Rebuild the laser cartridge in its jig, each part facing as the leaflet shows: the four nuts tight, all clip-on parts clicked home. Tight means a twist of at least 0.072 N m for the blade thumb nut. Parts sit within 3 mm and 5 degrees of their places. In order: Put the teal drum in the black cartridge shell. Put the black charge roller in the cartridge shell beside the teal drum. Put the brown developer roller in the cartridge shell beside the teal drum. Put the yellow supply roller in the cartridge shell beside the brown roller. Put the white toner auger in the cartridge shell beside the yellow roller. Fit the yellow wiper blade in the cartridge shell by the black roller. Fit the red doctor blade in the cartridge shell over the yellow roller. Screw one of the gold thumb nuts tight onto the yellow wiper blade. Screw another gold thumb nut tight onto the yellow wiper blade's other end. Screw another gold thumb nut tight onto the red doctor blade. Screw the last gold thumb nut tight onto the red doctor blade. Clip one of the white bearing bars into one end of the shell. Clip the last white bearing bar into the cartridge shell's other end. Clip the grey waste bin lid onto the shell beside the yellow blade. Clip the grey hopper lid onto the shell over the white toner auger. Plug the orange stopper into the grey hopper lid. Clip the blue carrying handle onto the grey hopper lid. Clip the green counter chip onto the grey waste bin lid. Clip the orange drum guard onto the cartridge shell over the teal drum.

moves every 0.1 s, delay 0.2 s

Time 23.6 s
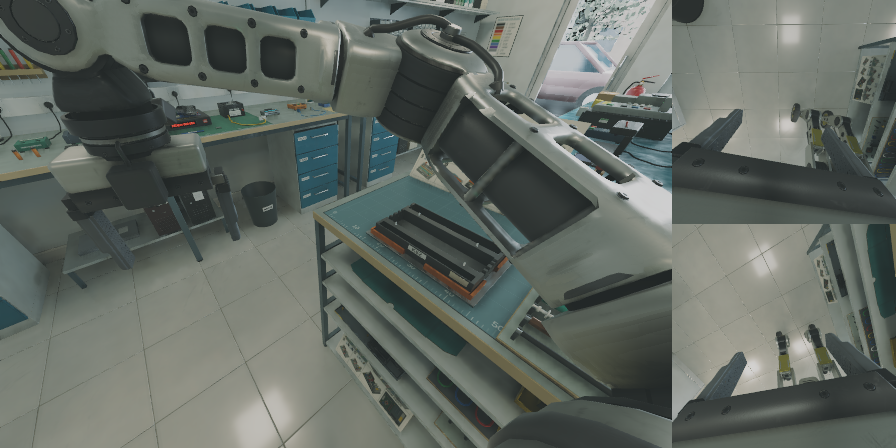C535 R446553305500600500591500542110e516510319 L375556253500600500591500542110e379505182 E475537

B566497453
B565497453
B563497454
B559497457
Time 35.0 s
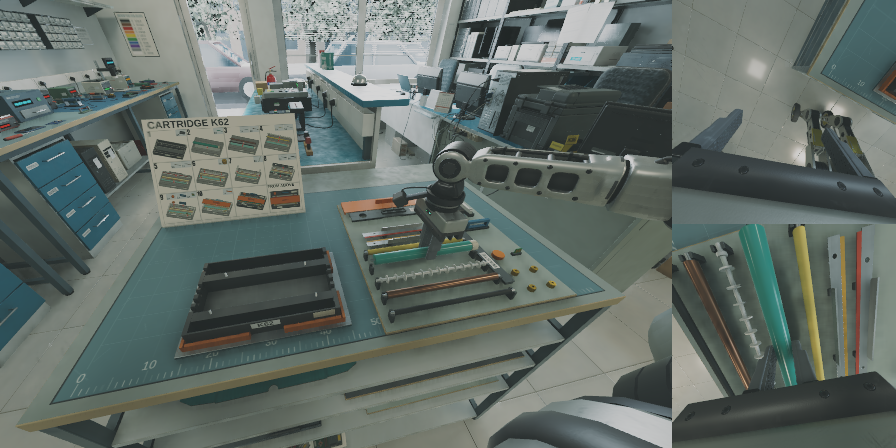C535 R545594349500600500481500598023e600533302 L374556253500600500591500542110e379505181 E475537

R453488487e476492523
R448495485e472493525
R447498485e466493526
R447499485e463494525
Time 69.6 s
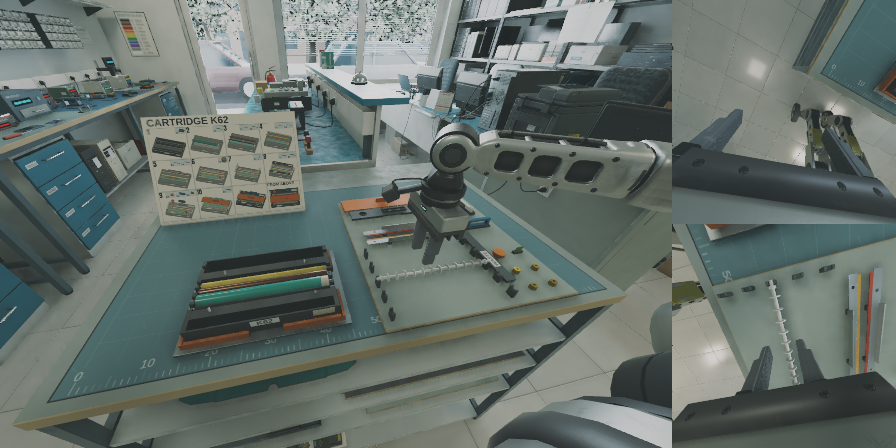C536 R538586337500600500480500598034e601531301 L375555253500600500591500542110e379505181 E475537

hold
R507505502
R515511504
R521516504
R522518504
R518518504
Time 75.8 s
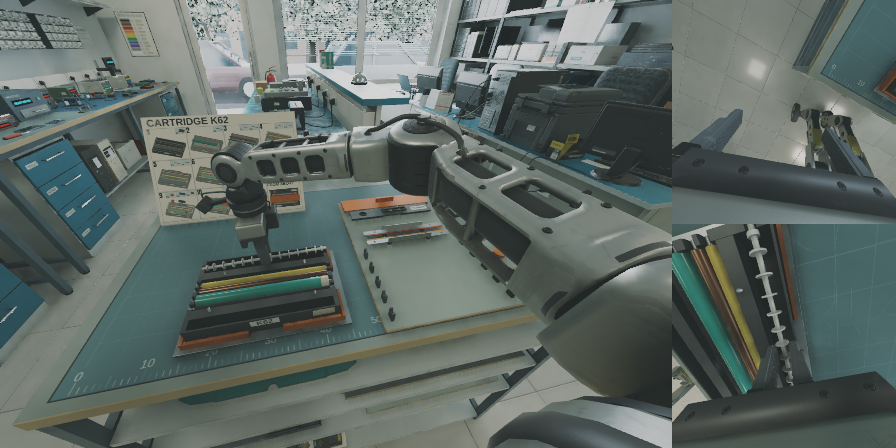C536 R456595343505600500480501598017e522530325 L375555253500600500591500542110e379505181 E475537

R500500500500500500505
hold
hold
R503495501e503492500
R508485502e510487501
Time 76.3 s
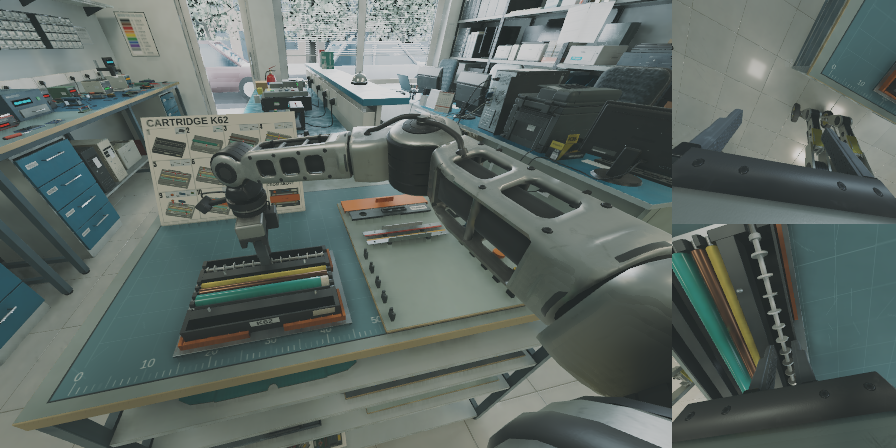C536 R456595343505600501480501598022e522530325 L375555253500600500591500542110e379505181 E475537

R519480506500500501503
R534484510
R545490513500500501505
R550495515
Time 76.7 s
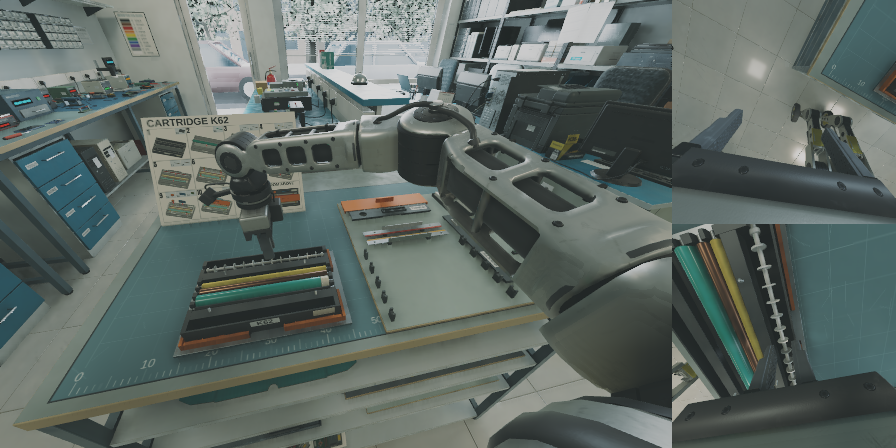C536 R462589345504600501480500598025e531525327 L375555253500600500591500542110e379505181 E475537

R552498515499500500503e548497500
R553499515499501500500e546497497
R552499515e545499494
R552499515500500501500e543502492
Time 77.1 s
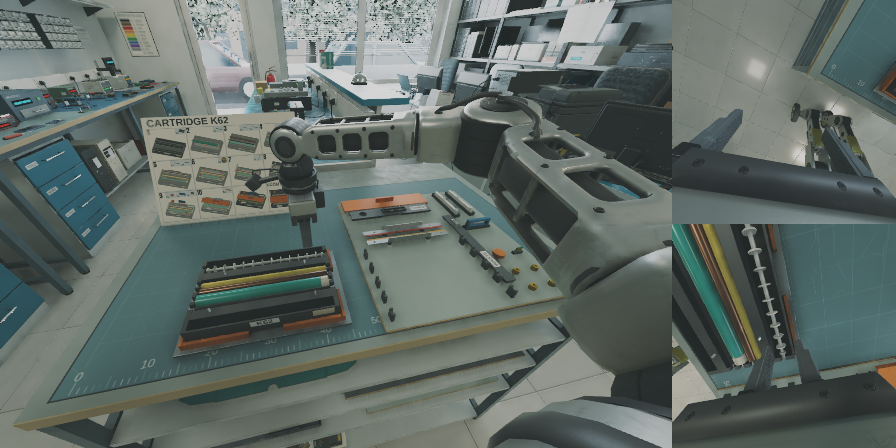C536 R484587352503600500480500598030e552524327 L375555253500600500591500542110e379505181 E475537

R552499515500500501505e542501489
R553499516
R552498516
R552499515499500500500
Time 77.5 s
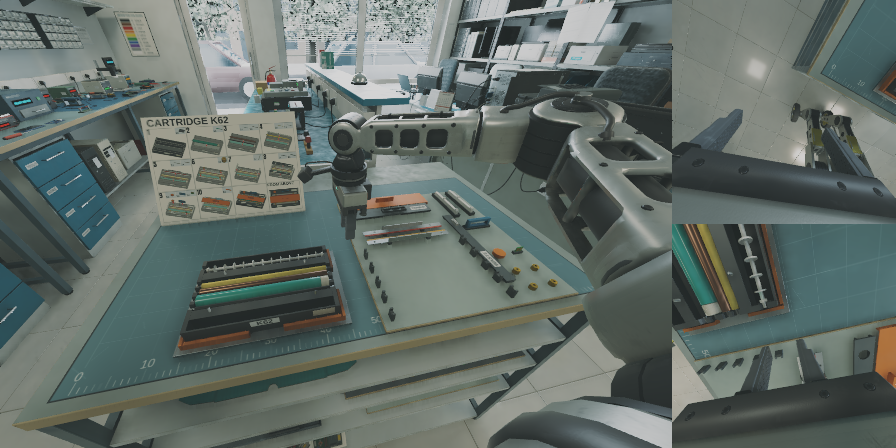C536 R507587358501600501481500598035e571524322 L375555253500600500591500542110e379505181 E475537

R550501514499500501505
R547505514
R537510511
R524514507
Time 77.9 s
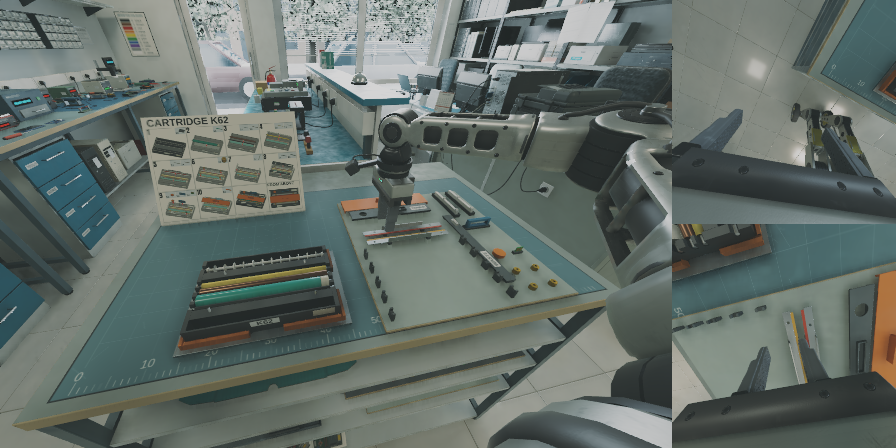C536 R529587365500600499481501598040e583527316 L374555253500600500591500542110e379505181 E475537

R512513503
hold
hold
hold
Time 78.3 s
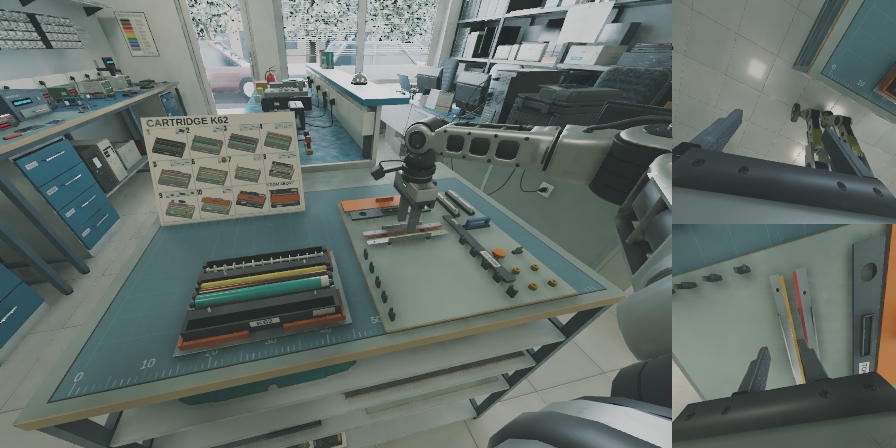C536 R538592367500600499481501598040e586529315 L375555253500600500591500542110e379505181 E475537

hold
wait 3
R506506502501500501482e503499498
R512512503501500501476
R512515503
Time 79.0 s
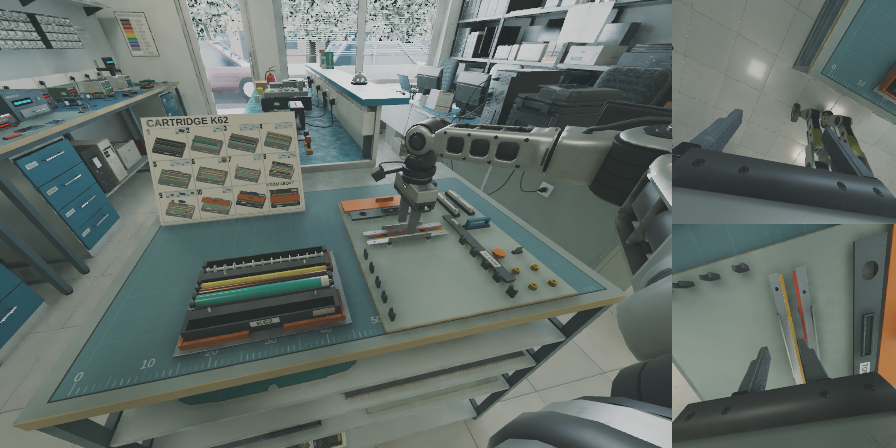C536 R538592367500600500481500598040e587529314 L375555253500600500591500542110e379505181 E475537

R508516502
R504516501
R502514500
R501508500
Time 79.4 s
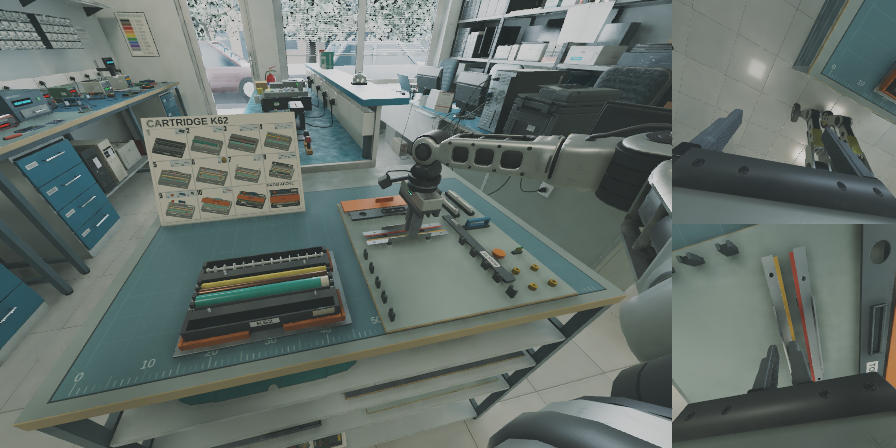C536 R543599369500600500481500598016e588531313 L375555253500600500591500542110e379505181 E475537

hold
R499500500
R499500500500500500484
hold
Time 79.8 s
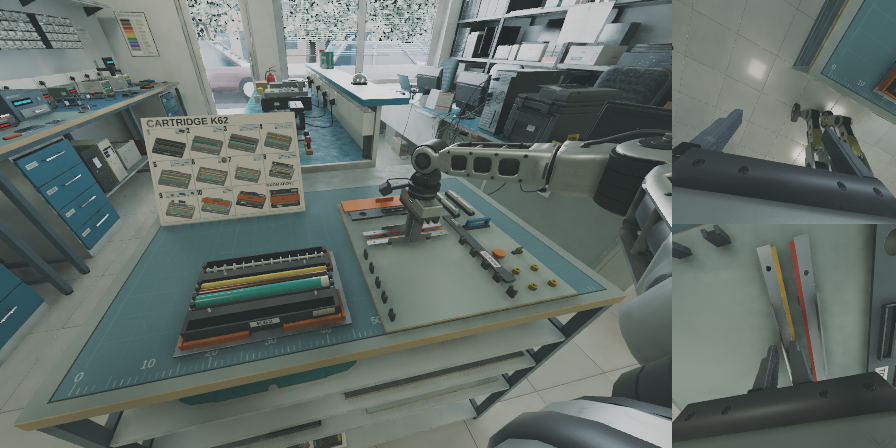C536 R543602369500600500481500598016e588532314 L375555253500600500591500542110e379505181 E475537

hold
hold
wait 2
R500487500
R498475499
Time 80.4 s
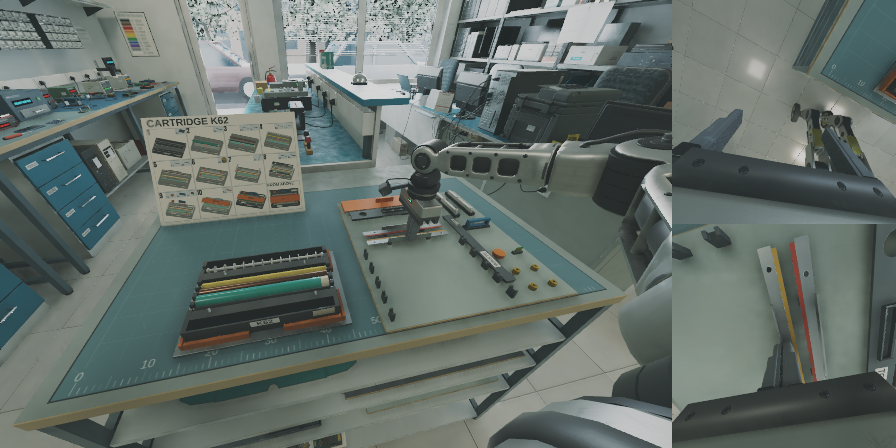C536 R543602369500600500481500598001e588532314 L375555253500600500591500542110e379505181 E475537

R488469492
R477471485
R465479479e492490505
R456489474e487490508
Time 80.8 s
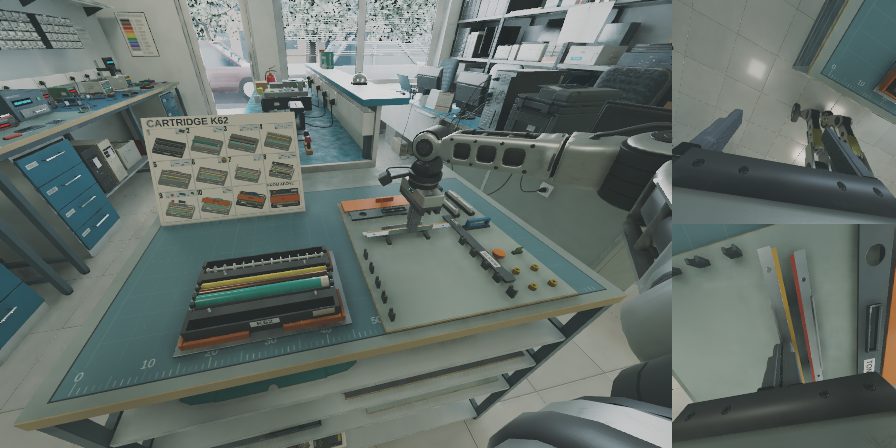C536 R539592366500600500481499598001e588529313 L374555253500600500591500542110e379505181 E475537

R452496471e482493511
R452498470e479494512
R452498471
R453499471
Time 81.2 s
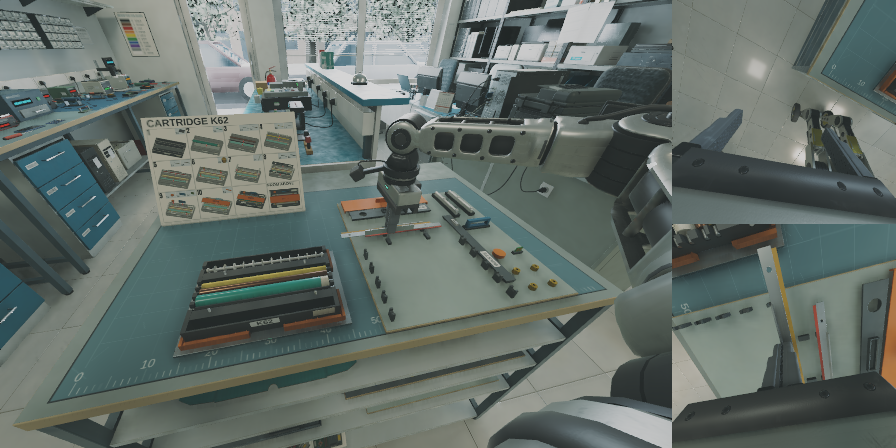C536 R520587355500600501481499598001e581525318 L375555253500600500591500542110e379505181 E475537

R453500471
R452499471
R452499470e460494512
R452499471e459492509
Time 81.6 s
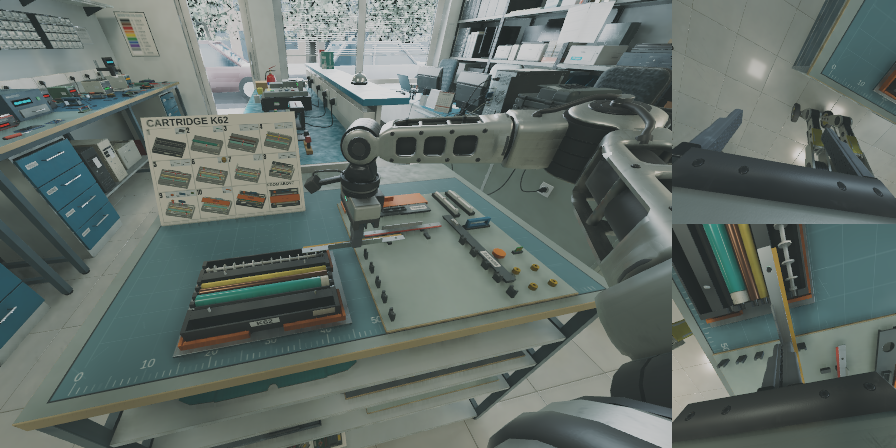C536 R497586341500600501481499598001e567524324 L375555253500600500591500542110e379505181 E475537

R452499471e456495507
R453499471e455498505
R453499471e454498502
R453500471e451497498
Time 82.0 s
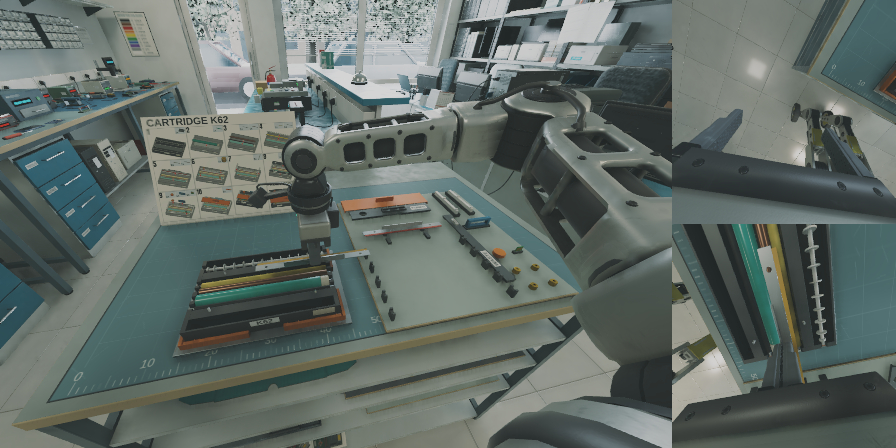C536 R478586329500600501481499598001e547521327 L375554253500600500591500542110e379504181 E475537

R455499472
R459498475
R468499481
R477500487
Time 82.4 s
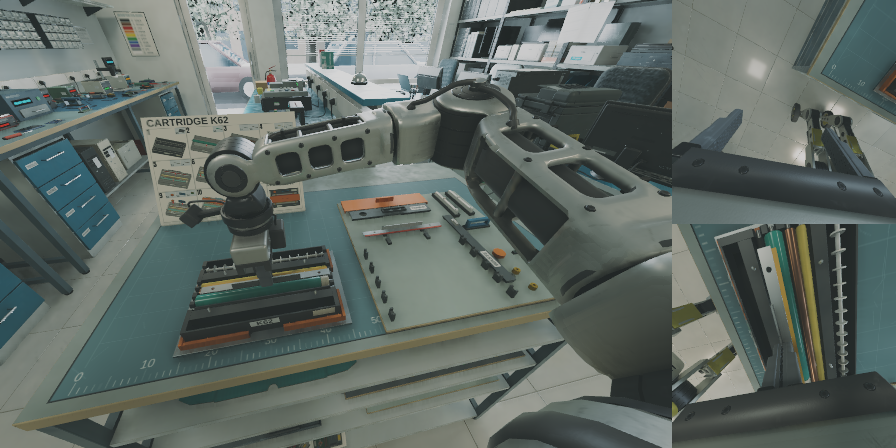C536 R459586317500600500481500598001e527521325 L375555253500600500591500542110e379505181 E475537

R488500493
hold
hold
hold
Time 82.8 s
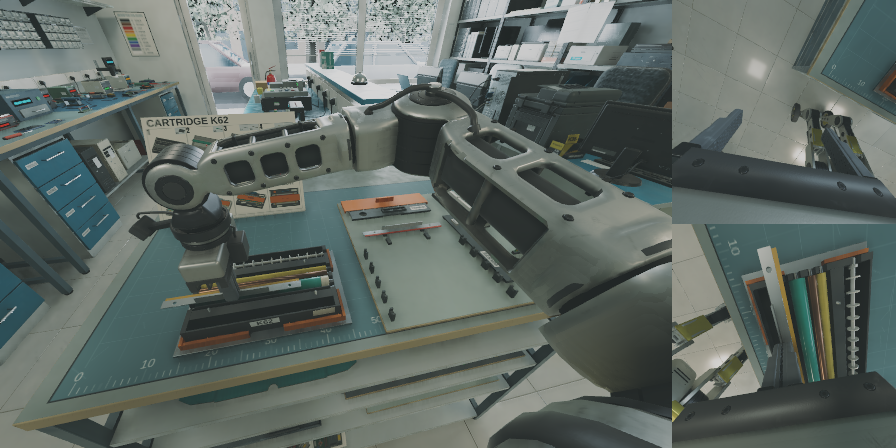C536 R450586312500600500481500598001e521522324 L375555253500600500591500542110e379505181 E475537

hold
hold
hold
R510504502
R519507504500499500500
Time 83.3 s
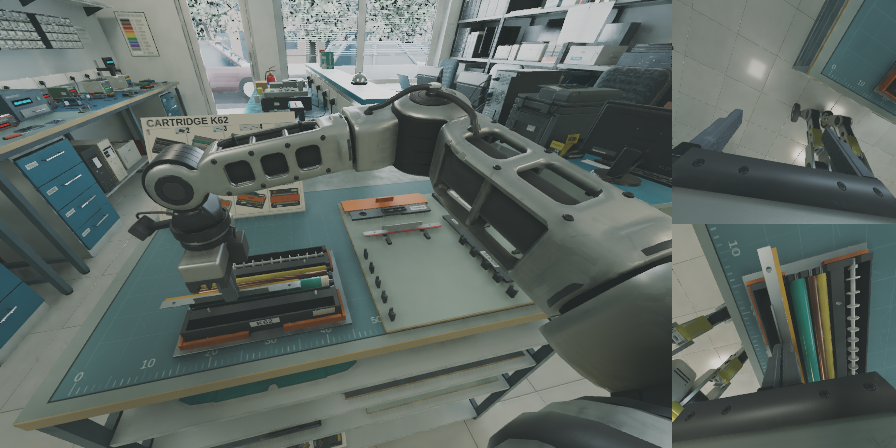C536 R450586312500600500481500598001e521522324 L375555253500600500591500542110e379505181 E475537

R523509504e522502506
R522510504e518500504
R516510503
R509509502
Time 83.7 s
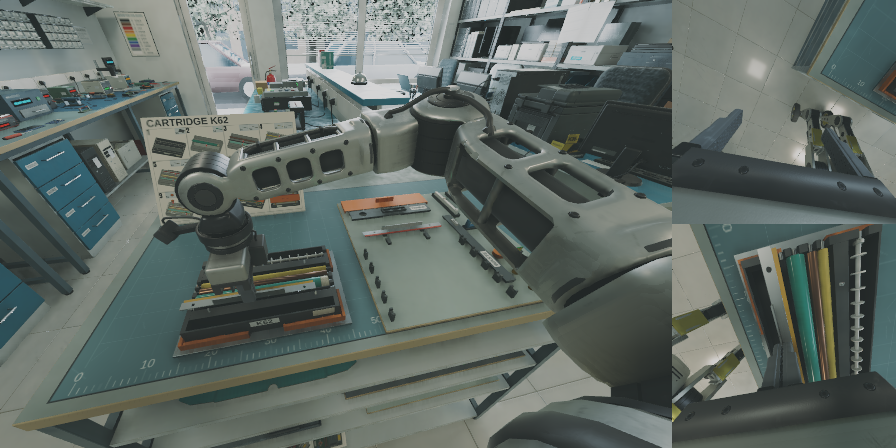C536 R459590314500600500480500598001e529523326 L374555253500600500591500542110e379505181 E475537

R504510501
R501510500
R500507500
hold
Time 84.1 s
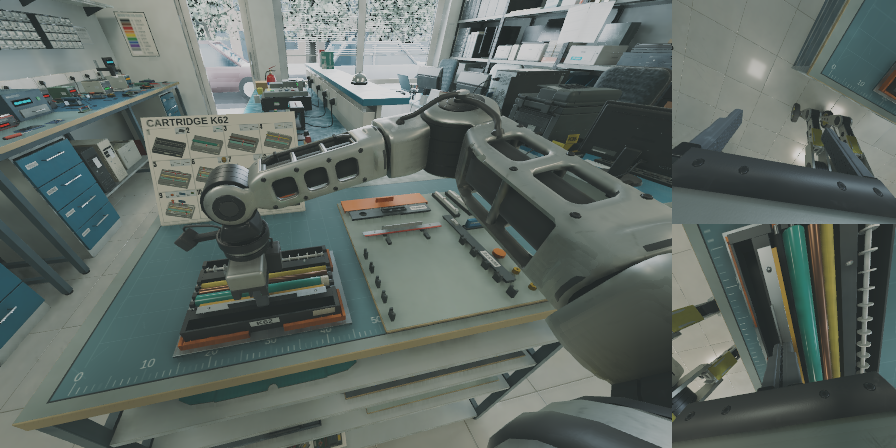C536 R462594314500600500480500598001e531524327 L375555253500600500591500542110e379505181 E475537

hold
R500501500500500500512
hold
hold
hold
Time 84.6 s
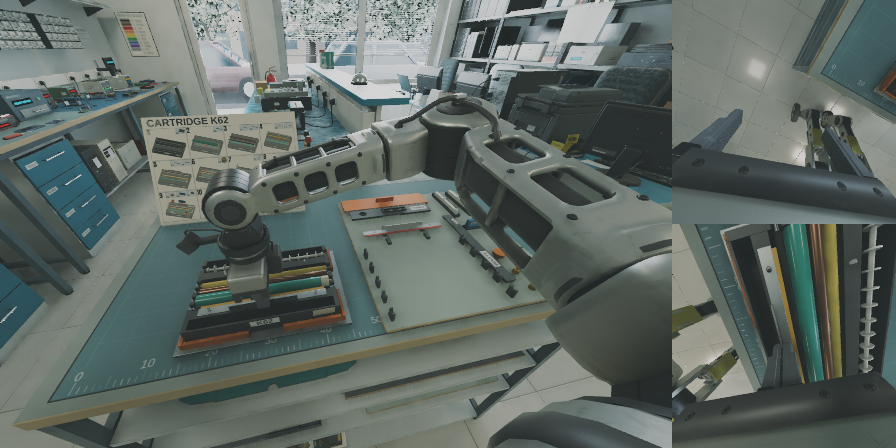C536 R462594314500600500480500598013e531525327 L375555253500600500591500542110e379505181 E475537

R501493501
R503483504
R512478511500500500503
R525483522
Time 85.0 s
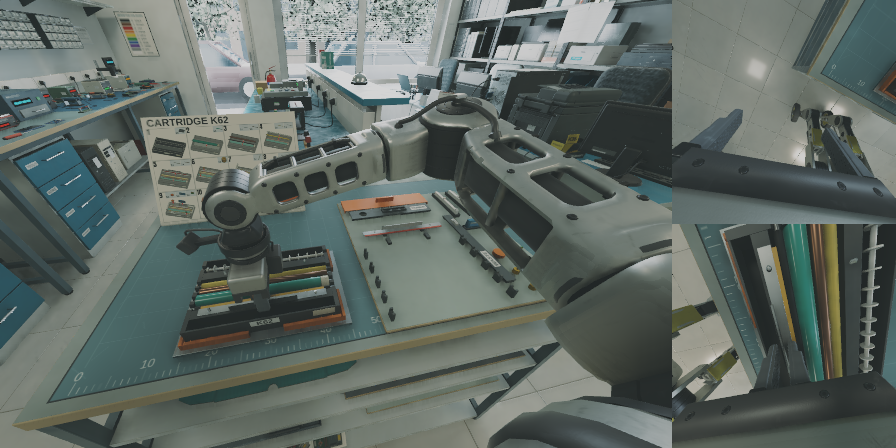C536 R462592315500600500480500598013e532523327 L375555253500600500591500542110e379505181 E475537

R535490532500500500507
R540496536e541500500
R542499537500500500510e541498497
R542499537
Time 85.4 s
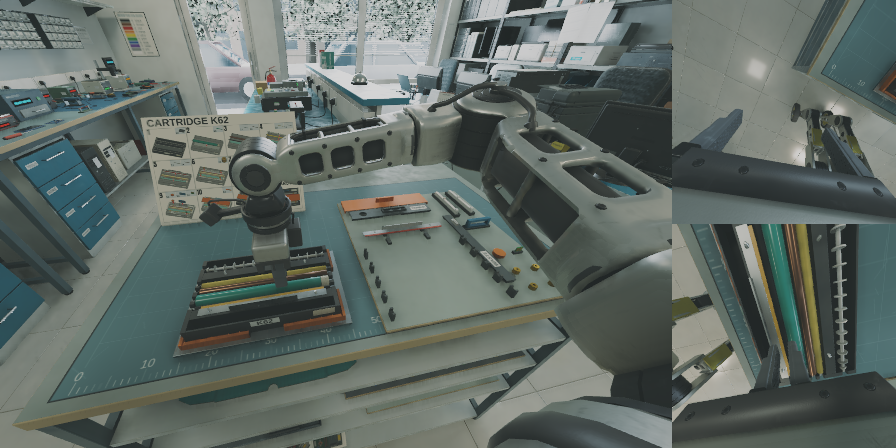C536 R474586325500600500480500598013e548522327 L374555253500600500591500542110e379505181 E475537

R542500537500500499503
R541500537
R541500537500500499504
R542500537
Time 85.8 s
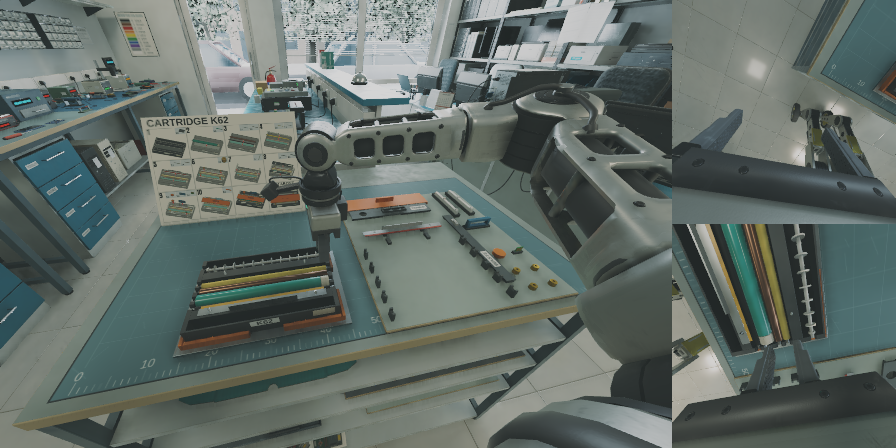C536 R492586341500600500480500598026e563523325 L375555253500600500591500542110e379505181 E475537

R542500537500501500503e522502492
R541500538e519501492
R541500538501500500503e514502494
R542501537e510503496
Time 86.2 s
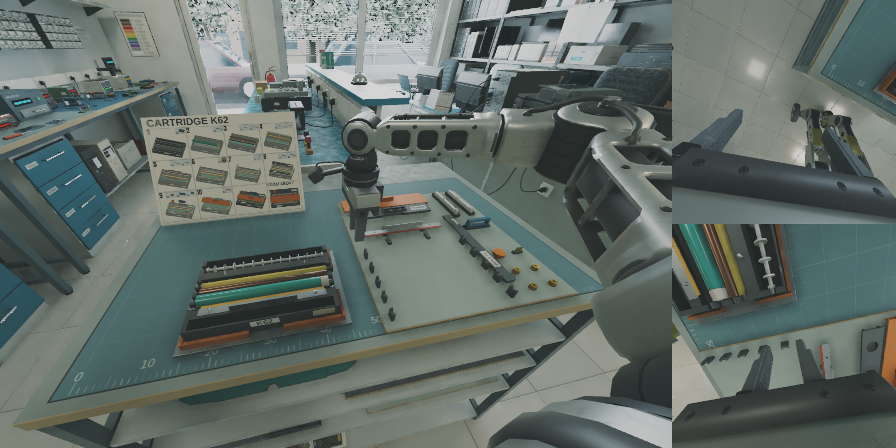C536 R510586358500600500480500598033e573525321 L374555253500600500591500542110e379505181 E475537

R540502536500500500504
R537506534
R530511527
R519515516501500499500
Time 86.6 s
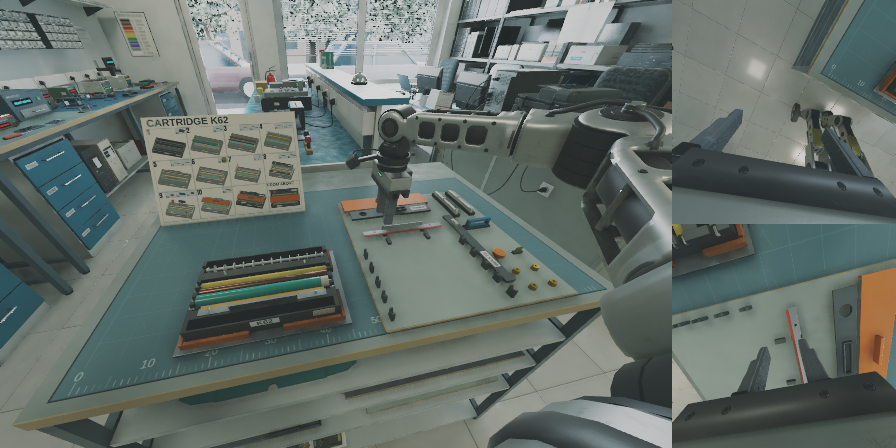C536 R528587374499600499480501598040e576527320 L374555253500600500591500542110e379505181 E475537

R509513508
hold
hold
hold
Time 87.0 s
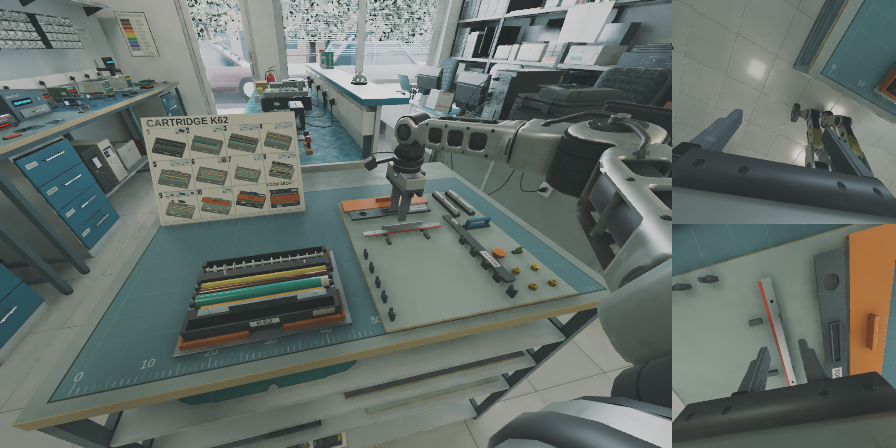C536 R535592380500600500480500598040e576529321 L375555253500600500591500542110e379505181 E475537

hold
hold
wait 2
R506506501500500500482
R512512502500500500476
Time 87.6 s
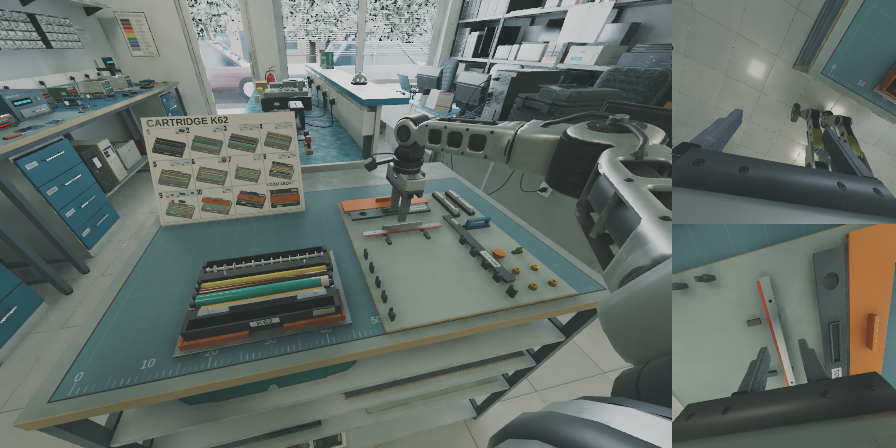C536 R535592380500600500480500598040e576529321 L375555253500600500591500542110e379505181 E475537

R513516502
R509515502
R505515501
R501514500
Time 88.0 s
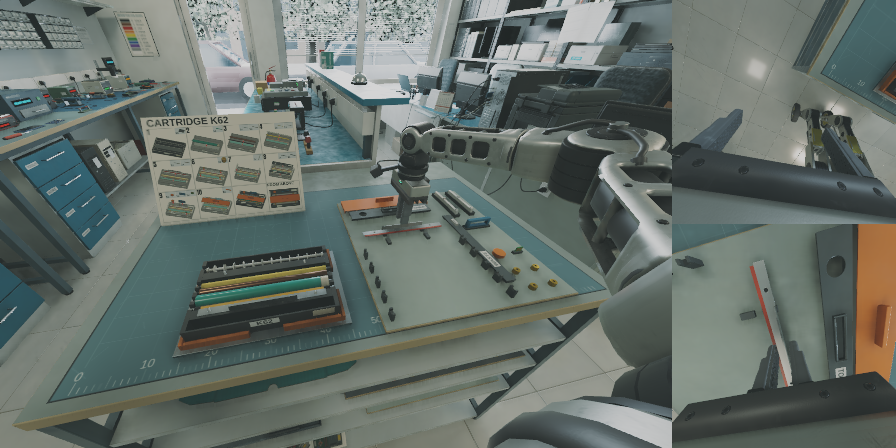C536 R540598381500600500480500598016e577532320 L374555253500600500591500542110e379505181 E475537

R500509500
hold
hold
R500499500500500500484
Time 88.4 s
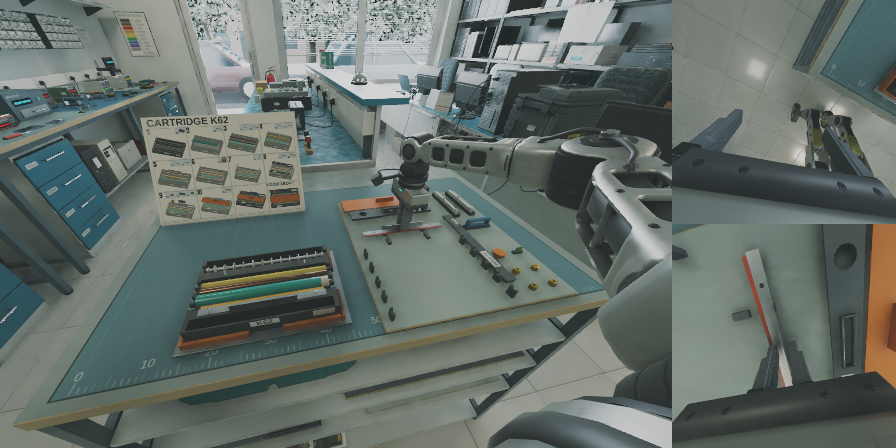C536 R540602381500600500480500598016e577534320 L375555253500600500591500542110e379505181 E475537

hold
R500500500
hold
hold
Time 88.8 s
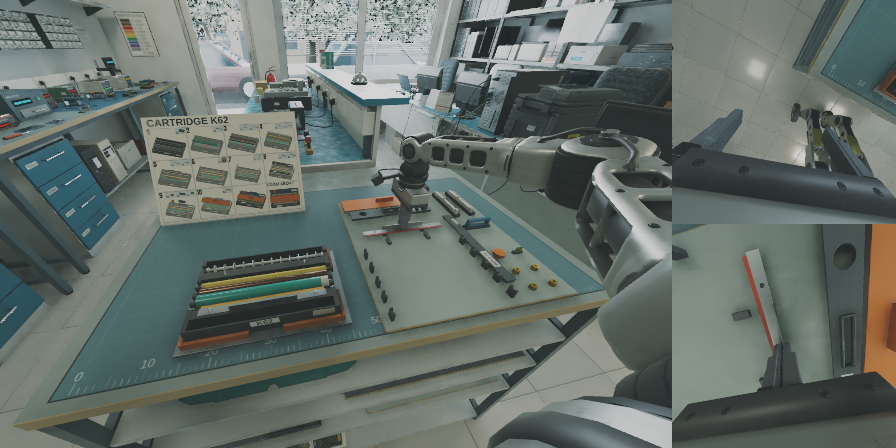C536 R540602381500600500480500598001e577534320 L375555253500600500591500542110e379505181 E475537

hold
R499488499e500492500
R497476498
R488469494
R477471489
R464478483
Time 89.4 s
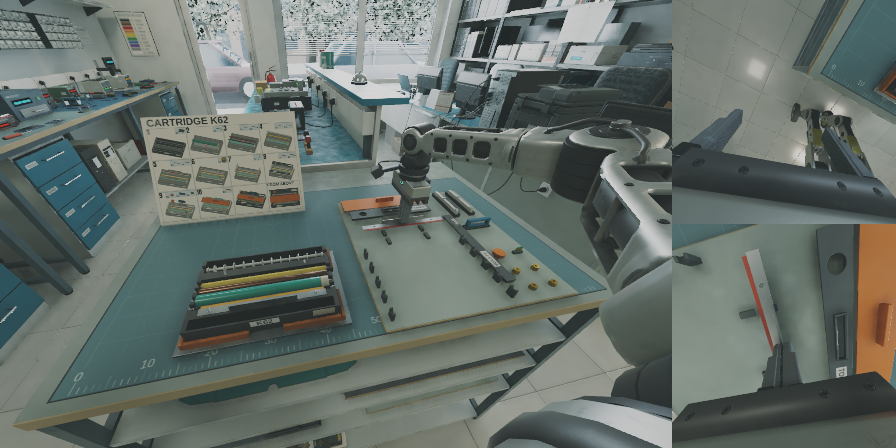C536 R538593380500600500480500598001e578530320 L375555253500600500591500542110e379505181 E475537

R455487479
R452495477e483493507
R451498477e479493508
R451499477e477496508
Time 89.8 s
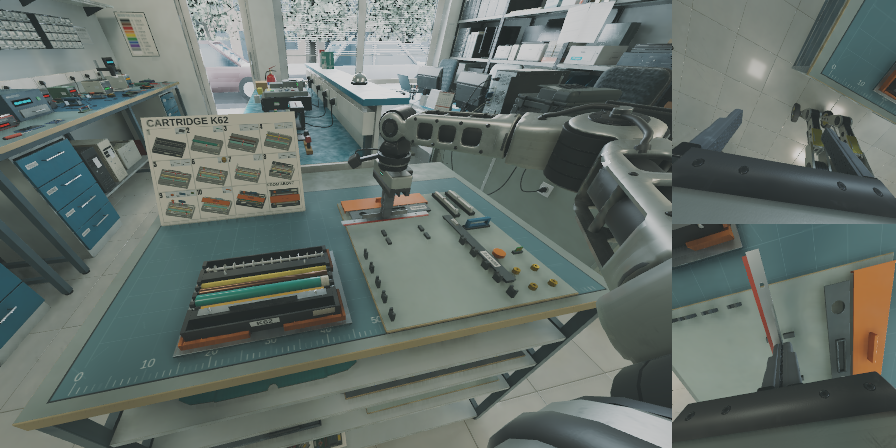C536 R520587371500600500480500598001e573526322 L374555253500600500591500542110e379505181 E475537

R451500476e474496508
R451500476
R451499477
R451499477
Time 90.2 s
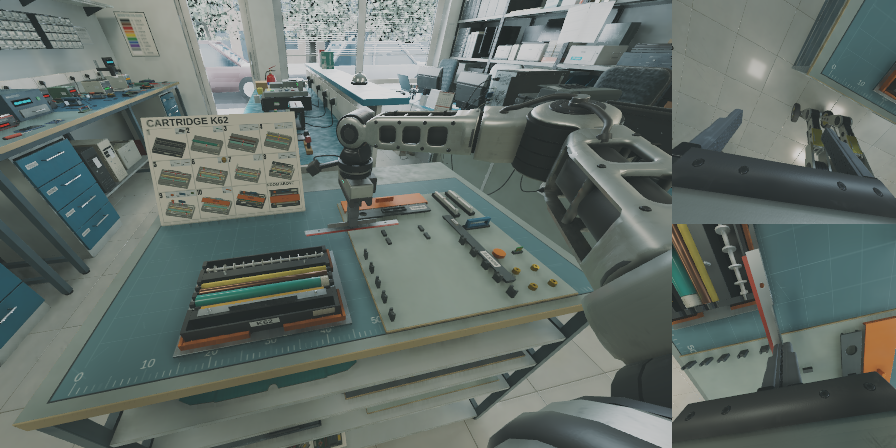C536 R499587361500600500480500598001e561524325 L375555253500600500591500542110e379505181 E475537

R451499477e464497504
R451499476e462496502
R451499477e460498500
R451499477e458501498
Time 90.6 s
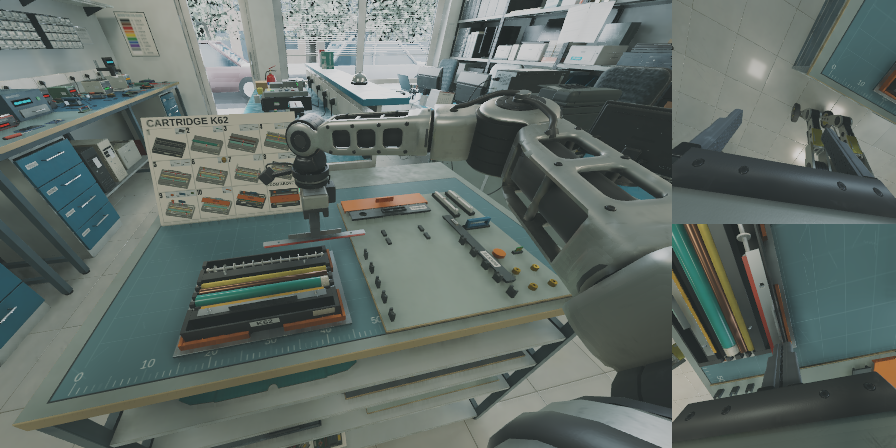C536 R477586351501600500480500598001e545524327 L375555253500600500591500542110e379505181 E475537

R452499477e458500495
R454499478e459499492
R458499480
R467499484
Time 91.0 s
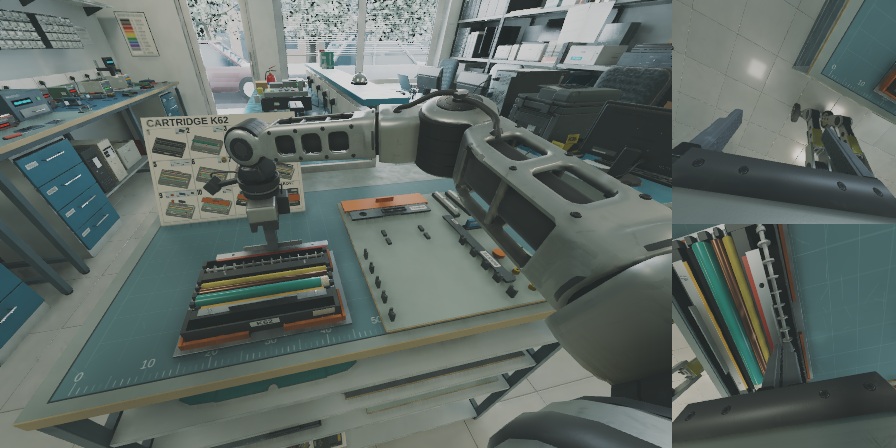C536 R456586341500600500480500598001e526523325 L375555253500600500591500542110e379505181 E475537

R478500489
R489500495
hold
hold
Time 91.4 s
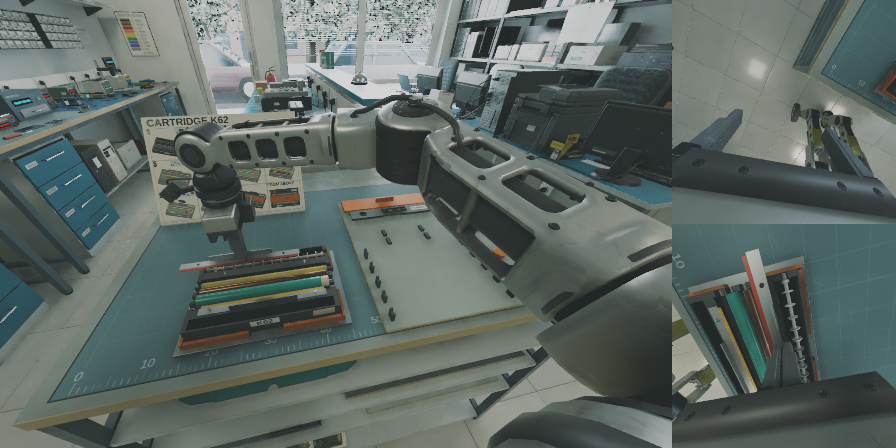C536 R446586336500600500480500598001e516524322 L375555253500600500591500542110e379505181 E475537

hold
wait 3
R509503502
R519507504
R523510505
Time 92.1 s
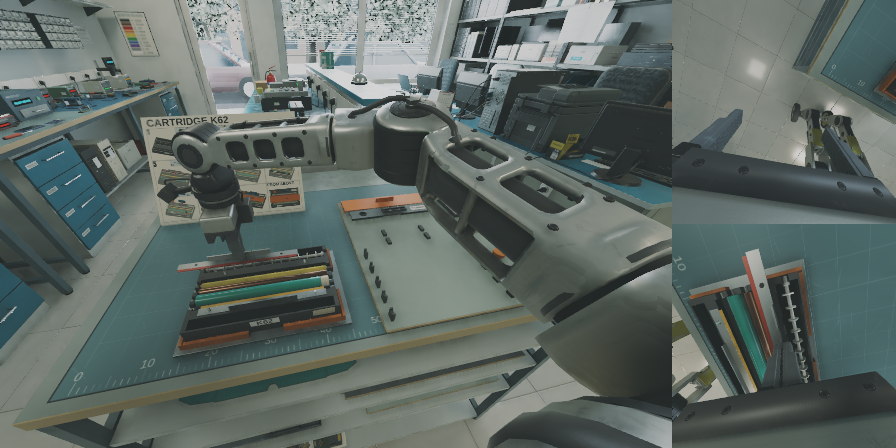C536 R446586336500600500480500598001e518525323 L375555253500600500591500542110e379505181 E475537

R521510504
R515509503
R509509501
R504510500e503503501
